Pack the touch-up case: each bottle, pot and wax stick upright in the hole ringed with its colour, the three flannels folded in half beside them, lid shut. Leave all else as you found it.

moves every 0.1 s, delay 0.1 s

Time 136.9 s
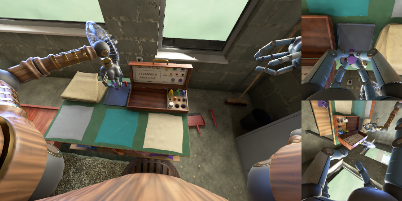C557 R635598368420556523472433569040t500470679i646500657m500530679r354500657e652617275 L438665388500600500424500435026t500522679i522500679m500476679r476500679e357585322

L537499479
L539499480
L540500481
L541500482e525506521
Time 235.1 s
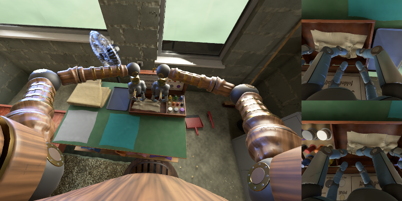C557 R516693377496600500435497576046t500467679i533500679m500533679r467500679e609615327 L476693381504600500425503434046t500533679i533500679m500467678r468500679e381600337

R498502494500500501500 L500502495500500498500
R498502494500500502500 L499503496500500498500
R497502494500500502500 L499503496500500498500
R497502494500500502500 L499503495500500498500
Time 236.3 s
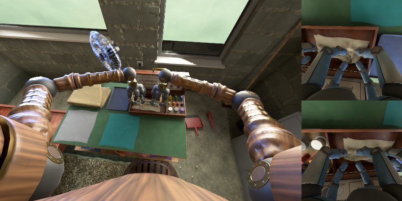C557 R513697372488599501435491576046t500467679i533500679m500533679r467500679e613620322 L476697376512599499425509434046t500533679i533500679m500467678r468500679e376606331

R499504496500500502500e503501497 L499504496
R499504496500500502500 L499504497500500498500
R498503495500500502500 L499504497500500497500
R498504495500500503500t500501500i498500500m500499500r501500500 L499504496i499500499r501500500
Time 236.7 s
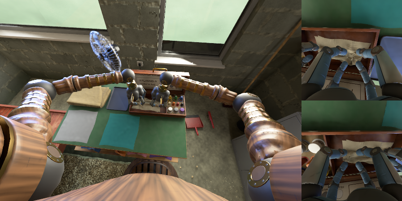C557 R513699370485599501436489576046t500467679i533500679m500533679r467500679e614622320 L476699375516599499426511434046t500533679i533500679m500467678r468500679e375608329

R499504496t500504499i494500498m500494498r506500498 L499504496500500498500t500497499i494500498m500504498r505500498
R499504496500500502500t500501500i499500500m500499500r501500500 L499505497500500498500t500501500i499500500m500499500r500499500
R499504497501500502500 L499505497500500498500t500500501i501500501m500500501r498500501
R499505497501500502500t500498501m500503501r497500501 L499504497500500498500t500501501i502500501r497500501
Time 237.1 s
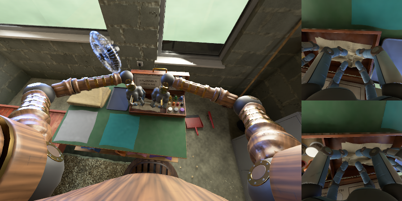C557 R512701369482598501436487576040t500470678i530500678m500530678r471500678e616624317 L476701374519598499426514434043t500532678i530500678m500469677r470500678e373610326

R499505497 L500504497e500502499
R499505497i501500500 L500505497m500501500e501500501
R499505497 L499505498
R500505497 L499505498
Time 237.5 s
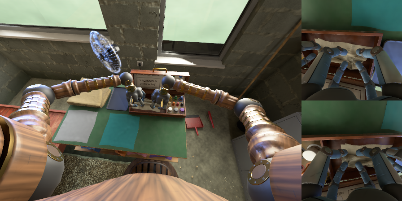C557 R512703368480598502436485576044t500468679i532500679m500532679r468500679e616626315 L476704373521598499426515434046t500533679i532500679m500467679r468500679e373611325

R500505498 L499505497
R499504498 L499505497
R499504498 L499504498
R499505498 L500504499
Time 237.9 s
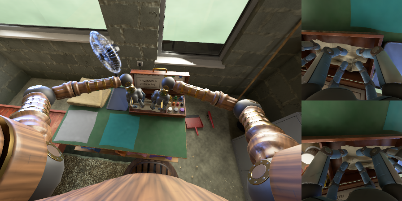C557 R512706367480598502436485576045t500468679i532500679m500532679r468500679e616627315 L476706372521598499426515434045t500533679i532500679m500468679r467500679e373612325

R500505498 L500505499
R500505499 L499505498
R500505499 L499504499
R499504499 L499504499
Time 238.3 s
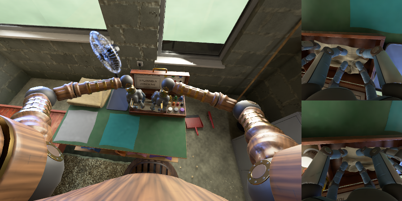C557 R512708367480598502436485576045t500468679i532500679m500532679r468500679e616628314 L476708372521598499426515434045t500533679i532500679m500468679r468500679e373614324

R499502499
hold
hold
hold
R499500499
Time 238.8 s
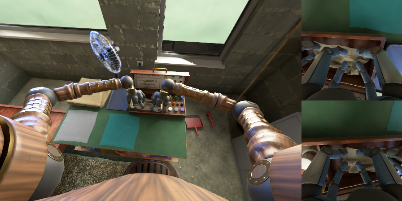C557 R512709367480598502436485576045t500468679i532500679m500532679r468500679e616629314 L476710372521598499426515434045t500533679i532500679m500468679r468500679e373614324

R499501499 L500500499
hold
R499501499 L499500499
L499500499
R499501499t500504500i497500500m500497500r503500500 Lt500496500i497500500m500504500r503500500
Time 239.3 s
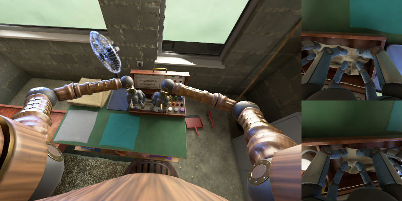C557 R512710367480598502436485576045t500468679i532500679m500532679r468500679e615629313 L476710372521598499426515434045t500533679i532500679m500468679r468500679e373614324

R500500499t500505500i495500500m500496500r504500500 L499501499t500494500i495500500m500505500r505500500
R501500499t500505500m500496500r504500500 Lm500505500
R501500499t500505500i495500500m500496500r505500500 L498500499t500494500i495500500m500506500r505500500
R500501499t500505500i495500500m500496500r505500500 Lt500494500i495500500m500506500r505500500
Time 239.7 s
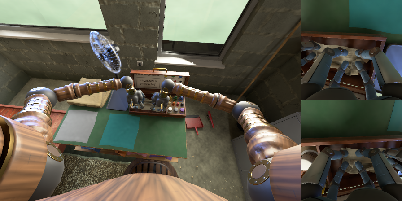C557 R512710367480598502436485576037t500472679i528500679m500529679r471500679e616629313 L476710372521598499426515434036t500527679i528500679m500472679r471500679e373615324

R500502499t500505500i495500500m500496500r505500500 L498500499t500494500i495500500m500506500r505500500
Rt500505500i495500500m500496500r505500500 L497500499t500494500i495500500m500506500r505500500
R500501499t500505500i495500500m500496500r505500500 Lt500494500i494500500m500506500r505500500
R501501499t500505500i495500500m500496500r505500500 L498500500t500494500i494500500m500506500r505500500
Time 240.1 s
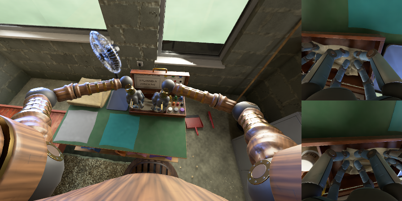C557 R513711367480598502436485576027t500478679i523500679m500525679r476500679e616629313 L475710372521598499426515434023t500521679i523500679m500478679r476500679e373615323

R501501498t500505500i495500500m500496500r505500500 L498500500t500494500i494500500m500506500r506500500
Rt500505500i494500500m500495500r505499500 L498500499t500494499i494500499m500506499r506500499
R500501499t500505500i494500500m500495500r505499500 L498501499t500494499i494500499m500507499r506500499
R500501499t500505500i494500500m500495500r505499500 L498501499t500494499i494501499m500506499r506500499
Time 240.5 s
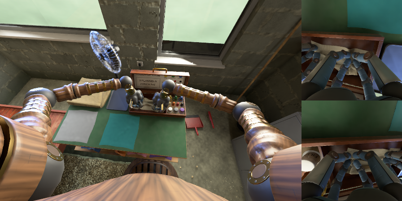C557 R513711367480598502436485576016t500485679i518500679m500520679r482501679e616629313 L475710372521598499426515434009t500513679i517499679m500485680r482500679e373614323

R501501499t500505500i494500500m500495500r506499500 L498500499t500495500i495501500m500505500r505500500
Rt500506499i494500499m500494499r506499499 L498500499t500495500i494501500m500506500r505500500
R500502499t500506499i493500499m499493499r501498499 L498501499t500494500i493501499m500507501r506500500
R501502499t500502499i491499501m499492499 L498501500t500493500i491501500m500509500r507500499
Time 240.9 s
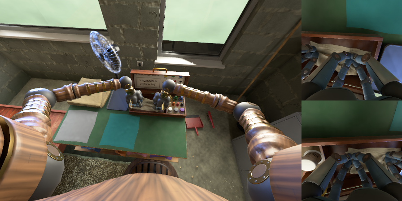C557 R514711367480598502436485576008t500489680i512501680m501517680r484502680e617629312 L474711372521598499426515434000t500509680i513499681m500489680r486500680e372615323

Ri491499500m499492499 Lt500493499i489501499m500510498r509500500
R500502499i491499498m499490498 Li488501497r510501499
R500502499m499489500 Lm500509496r511501498
Rm500488498 L499502499t500483491i475501486m500524487r520501486
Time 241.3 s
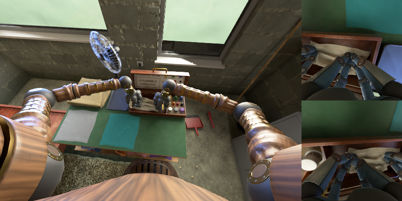C557 R514711367480598502436485576006t500488681i508501683m500514682r482500680e617629312 L474710373521598499426515434000t500508683i513499685m500489684r489499683e372614323

Rt500508496i488499494m500483493r510500495 Lt500472484i462501476m499538477r532501475
R500502499t500518490i473499485m501472480r523500487 Lt500466479i454500467m499547468r540501466
Rt500526483i460501473m501462469r534501477
Rt500528481i457500470m501459465r536501474 Lr540501469
